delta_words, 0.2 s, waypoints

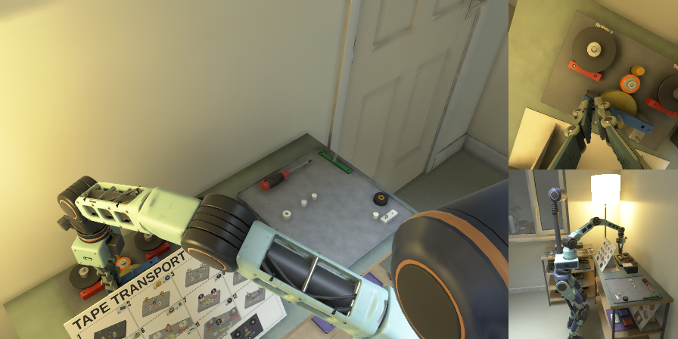R -329 956 620, 0 100 1, 18 -1 98, 8. Base. Camera 1056, 0 70 72, 100 0 0

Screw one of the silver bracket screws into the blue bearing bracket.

R right 0 tipaway 0 open 15 B500500500
